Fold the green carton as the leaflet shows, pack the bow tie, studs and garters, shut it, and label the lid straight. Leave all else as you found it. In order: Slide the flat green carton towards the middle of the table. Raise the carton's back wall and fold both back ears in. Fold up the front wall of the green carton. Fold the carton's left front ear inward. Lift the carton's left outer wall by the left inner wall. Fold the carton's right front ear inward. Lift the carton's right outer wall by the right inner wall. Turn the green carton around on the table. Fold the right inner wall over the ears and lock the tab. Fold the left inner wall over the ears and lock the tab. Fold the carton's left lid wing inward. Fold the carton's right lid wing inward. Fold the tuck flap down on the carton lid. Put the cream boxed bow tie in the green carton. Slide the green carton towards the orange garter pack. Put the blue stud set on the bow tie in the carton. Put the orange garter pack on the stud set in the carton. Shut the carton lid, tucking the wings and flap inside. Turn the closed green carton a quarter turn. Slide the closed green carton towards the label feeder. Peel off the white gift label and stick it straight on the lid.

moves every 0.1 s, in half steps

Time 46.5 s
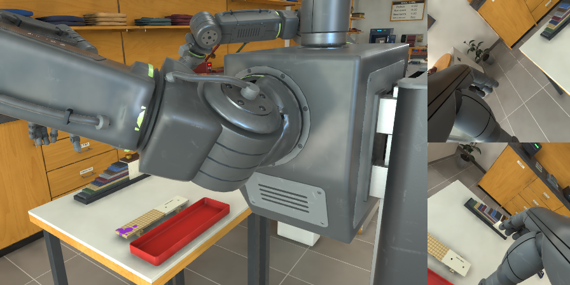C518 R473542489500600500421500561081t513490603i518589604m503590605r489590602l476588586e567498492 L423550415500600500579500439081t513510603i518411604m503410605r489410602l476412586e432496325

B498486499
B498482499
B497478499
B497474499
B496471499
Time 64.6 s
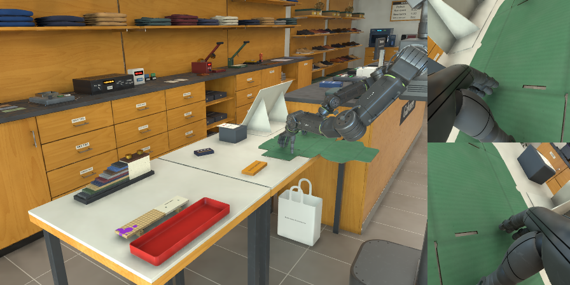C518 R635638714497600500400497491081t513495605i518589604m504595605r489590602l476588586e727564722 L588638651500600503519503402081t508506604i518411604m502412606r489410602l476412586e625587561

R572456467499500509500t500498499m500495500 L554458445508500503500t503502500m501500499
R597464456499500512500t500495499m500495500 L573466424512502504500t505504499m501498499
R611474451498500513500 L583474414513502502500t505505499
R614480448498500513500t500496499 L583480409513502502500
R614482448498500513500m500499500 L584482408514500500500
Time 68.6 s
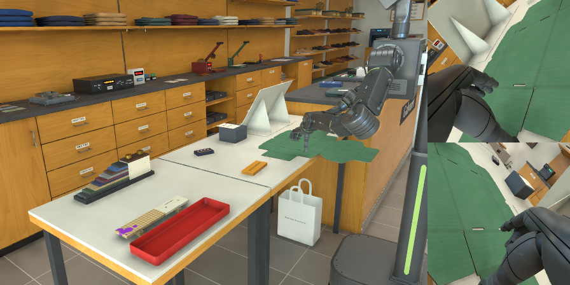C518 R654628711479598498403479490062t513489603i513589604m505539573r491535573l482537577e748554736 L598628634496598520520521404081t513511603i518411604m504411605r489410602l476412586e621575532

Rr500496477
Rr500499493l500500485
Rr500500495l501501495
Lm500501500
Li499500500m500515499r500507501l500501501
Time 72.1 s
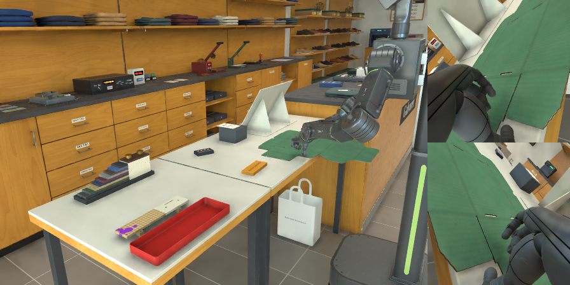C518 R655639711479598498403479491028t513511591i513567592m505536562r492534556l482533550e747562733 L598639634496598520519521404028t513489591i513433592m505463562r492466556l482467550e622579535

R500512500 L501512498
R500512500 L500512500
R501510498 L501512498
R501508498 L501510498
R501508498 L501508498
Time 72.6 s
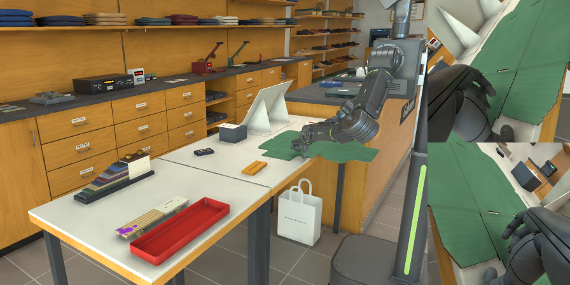C518 R655641711479598498403479491028t513511591i513567592m505536562r492534556l482533550e746563733 L598641634496598520519521404028t513489591i513433592m505463562r492466556l482467550e622580535

R501506498 L501506498
R501506498 L500506500
R501506498 L500506500
R503508500 L501508498t499500500
R500498500t500499500 L501500498
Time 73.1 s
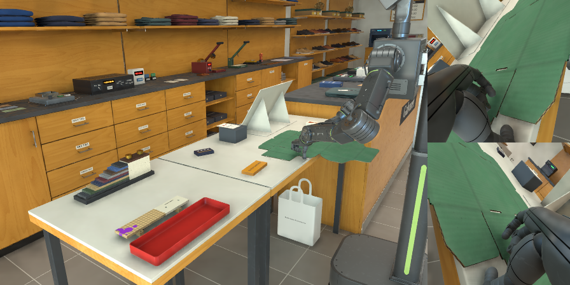C518 R655642711479598498403479491027t512512591i513567592m505536562r492534556l482533550e746564732 L598642634496598520519520404028t513489591i513433592m505463562r492466556l482467550e623580536

R500498500
Rt500498500 L500498500t499501500
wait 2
Lt500501500
Rt500499500
R501502498 L500502500t501500500
R501504498 L500504500
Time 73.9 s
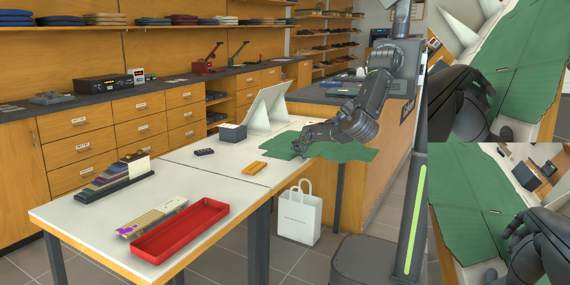C518 R655642711479598498403479491029t512511591i513567592m505536562r492534556l482533550e746564732 L598642634496598520519521404029t512490591i513433592m505463562r492466556l482467550e623580535

Rt501500500
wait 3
Lt501500500
hold
Rt502499500
hold
hold
R501504498502500501500 L504506501502500501500
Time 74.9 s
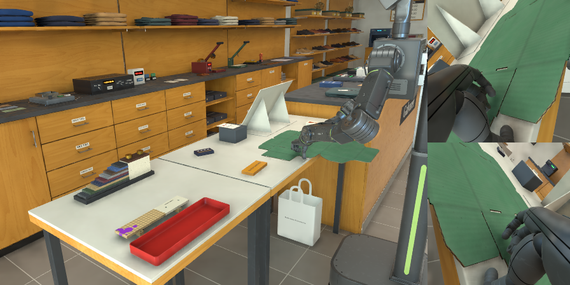C518 R655642711480598498403480491028t512511590i513567592m505536562r492534556l482533550e746564732 L598642634496598520519520404029t513489591i513433592m505463562r492466556l482467550e622580536

R501506498t503499500 L508506503
R497506490 L511506508
R492506487 L514506515503500500500
R487506481 L516506519
R485506480 L516506519t503500500
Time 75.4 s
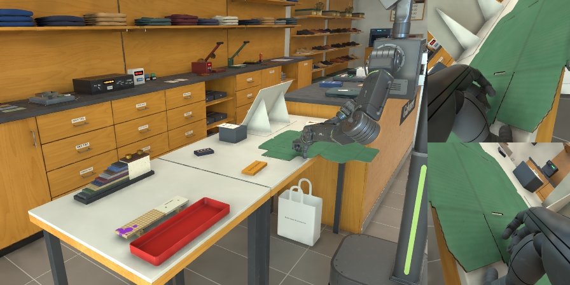C518 R654642709480598499402480491028t512511590i513567592m505536562r492534556l482533550e746565732 L599642636495598520519521404028t511489590i513433592m505463562r492466556l482467550e624582537

L512506514
R492504487 L508504510
R494494491t505500500 L509494509t505500500
R494482491t506501500 L508482510t506499500
R492468490t507501500 L509470511t507499500
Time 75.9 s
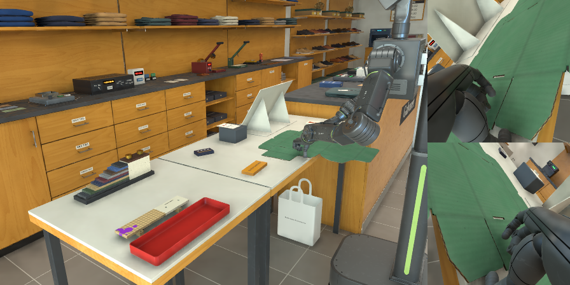C518 R653642708480598499402480491030t510509591i513567592m505536562r492534556l482533550e745566732 L600642637496598520518521404030t509491591i513433592m505463562r492466556l482467550e624583537

R492458484t508502499 L512458511t508498499
R487450476t509503499 L518452515t509497499
R482448470t510504498 L523448523t510496498
R473446459t511505498 L531448536t511496498
R465450449 L538450546
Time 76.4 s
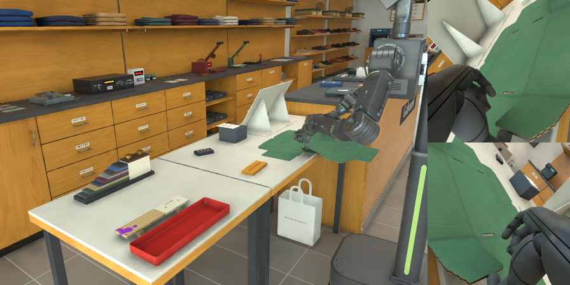C518 R651631705480598500402480490030t507509591i513567592m505536562r492534556l482533550e745562734 L603631640495598520518521404030t508490591i513433592m505463562r492466556l482467550e624583537

R456462437t513506498 L546462559t512496498
R448480432t514505498 L550482567t514496498
R443508431t514503498 L551508570t514499499
R444532436t511498500 L548530568t512503500
R451546441t506493501 L546546564t507509502
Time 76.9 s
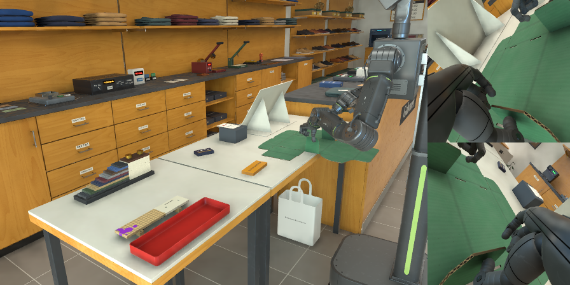C518 R642628694480598499402480490023t521516588i513567592m505536562r492534556l482533550e737571732 L611628651496598520519520404024t521484589i513433592m505463562r492466556l482467550e628592547

R457540443t503495501 L543540557t504506501
R468542448t500495501 L539542545t501505500
R476548458t498495501e470546467 L534548536t499504500
R480552469t497496501e476538471 L523550526t497503500
R485550480t496497500e483530476 L516550519t496502500
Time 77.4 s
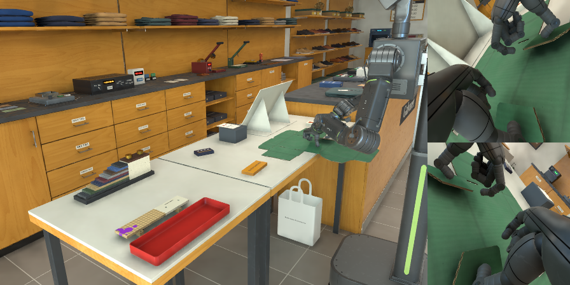C518 R635638684480598498403479491030t521510591i513567592m505536562r492534556l482533550e730582725 L618638661496598521519521404030t522490591i513433592m505463562r492466556l482467550e635599556

R492536487t496498500e490520483 L509536511t496502500
R497514493t496499500 L505516503t496501500
R503486502t495500499 L498486496t496501499
R506458512t495500499 L490458490t495501499
R511430520t495500499 L484430484t495501499
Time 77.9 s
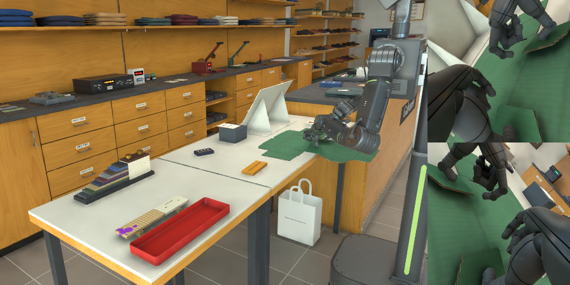C518 R635638684480598498403480491029t514510591i513567592m505536562r492534556l482533550e729583724 L618638662496598521519521404030t516490591i513433592m505463562r492466556l482467550e635600557

R516414519 L486414478t495500499
R518408515 L490408476
R517414514t501500500 L491414479t500499500
R512436511t502500500 L492438484t502499500
L494466491
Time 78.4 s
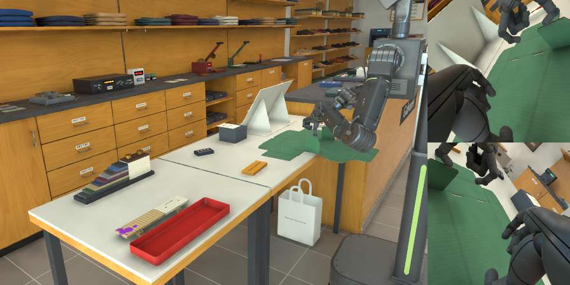C518 R638621688479598499403479491029t512511590i513567592m505536562r492534556l482533550e732575731 L616621658496598521519521404029t512489591i513433592m505463562r492466556l482467550e630596553

hold
hold
hold
hold
hold
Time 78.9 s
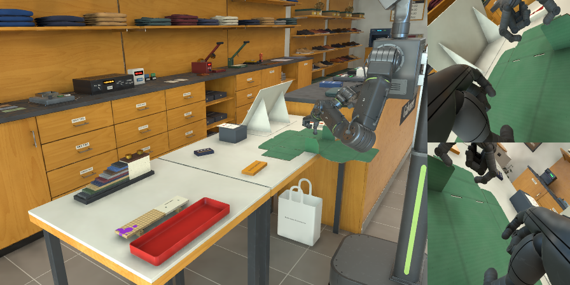C518 R638620688479598499403479491028t513511591i513567592m505536562r492534556l482533550e733574731 L615620657496598521519521404028t513489591i513433592m505463562r492466556l482467550e629596553

hold
L500500500
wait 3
R457500519500502486500 L497500508496514502500t500502501i500497501
R414500539503502471500 L495500518492528501500t500507506i500492507
R373498555504502456500e340494515 L492500526487540501500t500511511i500487513
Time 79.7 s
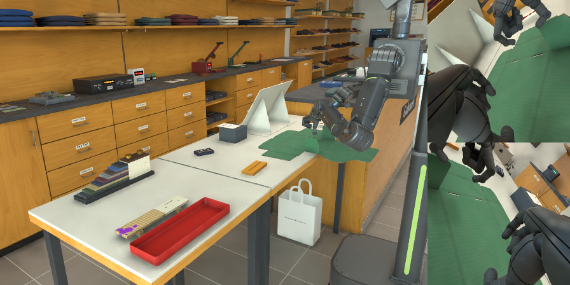C518 R633620690485599499402485492028t513511591i513567592m505536562r492534556l482533550e727574732 L615620659496598520514520403032t513491592i513430594m505463562r492466556l482467550e626595555

R360496560505500452500e322484507 L489498529484544501500t500515512i500484511
R360498560503500453500e324476493 L489496529484546501500t500515507i500487505
R368502559503500458500 L492494529486546502500t501511502
R382516556503500468500 L492494529487546501500t500505500
R395534558502500480500 L493498527487542501500
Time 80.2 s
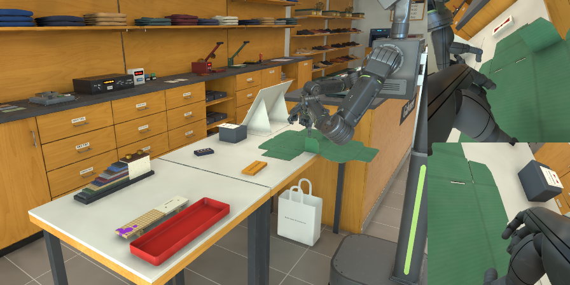C518 R607622702516599501402516492028t513511591i513567592m505536562r492534556l482533550e694571730 L613620664500600510483510402060t514510603i513411604m505463562r492466556l482467550e613591565

R407552559502502490500 L493506524490536500500t499501500
R414564559 L496516519490530500500
R419570560 L498528513494520501500
R425570558 L500536507494512501500
R448552542 L500544503497506500500
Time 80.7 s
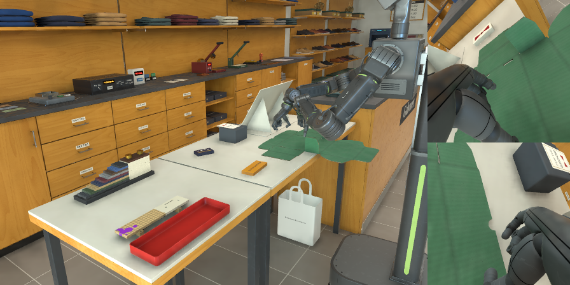C518 R589633714521598501403521492028t513511590i513567592m505536562r492534556l482533550e676571720 L612624668501600504464504407061t513511603i513411604m505463562r492466556l482467550e609589572

R474532523 L502548501
R493514510 L503550500
L503552500
L502552501
L502548501
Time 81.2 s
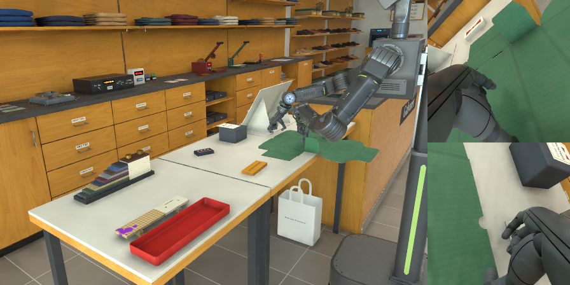C518 R585637717520598502402520493028t513511591i513567592m505536562r492534556l482533550e671571716 L612634668501600503463503407061t513511603i513411604m505463562r492466556l482467550e611591573

L503536500
hold
hold
hold
hold
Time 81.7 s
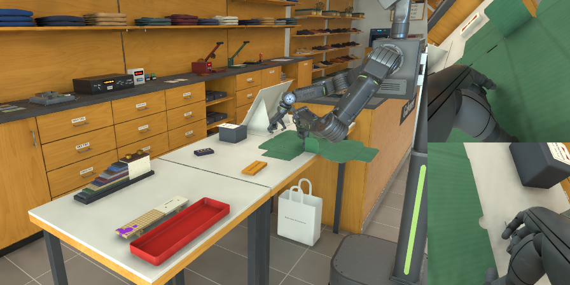C518 R585637717520598502402520493028t513511591i513567592m505536562r492534556l482533550e671571716 L612638668501600503463503407061t513511603i513411604m505463562r492466556l482467550e612592573

hold
hold
hold
L502496501
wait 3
L501500498
hold
R504500498
R504510498500498500500 L503508500
R505522496 L503518500
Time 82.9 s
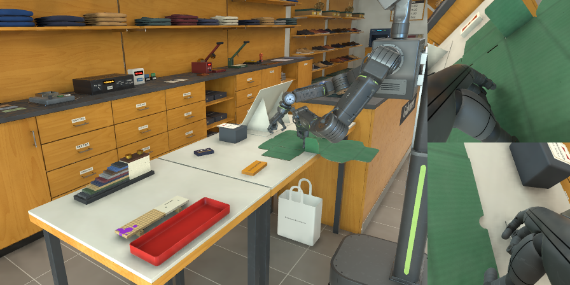C518 R586638717520598502402520493028t513511590i513567592m505536562r492534556l482533550e671571716 L612638669501600503463503407061t513511603i513411604m505463562r492466556l482467550e612592573

R505528496 L503526500
R505528496 L503528500
R509518494 L502524497
R513510492 Lt501497501
R516504487 Lt501496502
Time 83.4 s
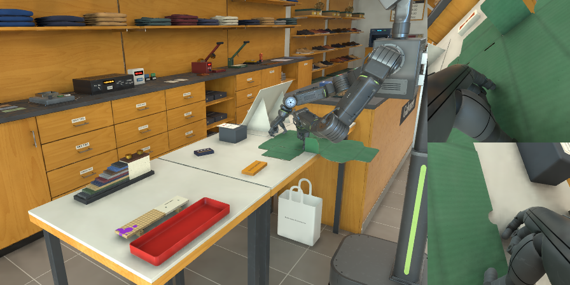C518 R587642716520598502402520492028t513511590i513567591m505536562r492534556l482533550e671573714 L612640669500600502463502407064t511514602i512411604m505463562r492466556l482467550e613592574

R518502485 Lt502495502i501500500
R514502488
R511500488 L501520496t502494502
R507496490 Lt502493502i501500500
R504490491i501494500 Lt502492503
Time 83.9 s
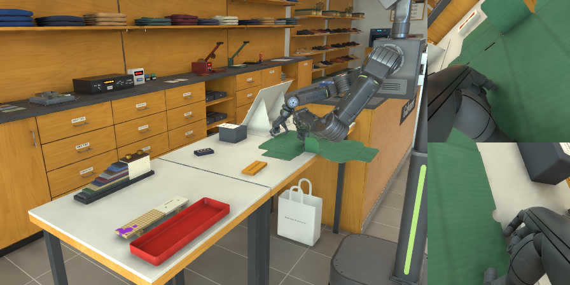C518 R589642716519598502402519493031t513511591i512573592m505536562r492534556l482533550e674574716 L612640669500600502463502407065t512514602i512412604m505463562r492466556l482467550e613592574

R500490493i501492499 Lt502491503i501499500
R496494495i501491499 Lt502490503
R491498499i502489498 Lt502489504
R489504502i502489498
R489508502i502490498 L502520494504500498500t502489503
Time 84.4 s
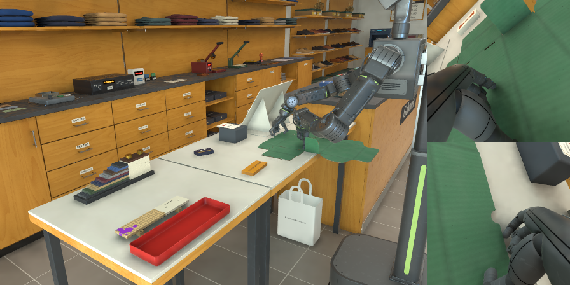C518 R588641716520598502402520493030t513511591i512570592m505536562r492534556l482533550e673573716 L612640669500600502463501407064t513514602i513410604m505463562r492466556l482467550e613592574

R494512501i501492498 Lt502488503
R501510498i501494498
R507506493 Lt502488504
R512502489 Li500502501
R519502484i500497500 Lt502487504
